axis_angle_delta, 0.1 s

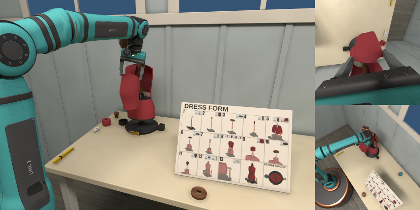R 576 -296 347, 17 18 -97, 15 97 21, 86. Base. Camera -418 -327 582, 92 -9 -37, -10 -99 -2

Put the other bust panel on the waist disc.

position: 4.3 -4.9 3.5; rotation: 0.26 -0.81 -0.53 1.5; gripper: 7.6
base: 0.0 0.0 0.0
